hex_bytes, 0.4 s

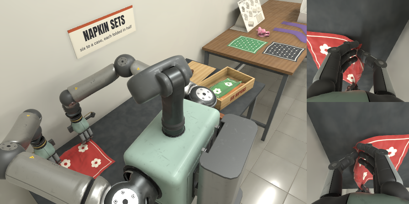R -437 863 764, 0 100 0, 76 0 -65, 0, tips 0 -7 144, 23 7 146, 0 9 146, -23 7 146. L -561 863 616, 0 100 0, -77 0 64, 0, tips 0 7 144, 23 -7 146, 0 -10 146, -23 -6 146. Base. Camera 934, -6 64 77, 100 9 0

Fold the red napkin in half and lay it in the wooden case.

8028127CD800800800FFD8008008008008008008008008008008008008067FA7C2800800800FF5800800800800800800800800800800800800800800800
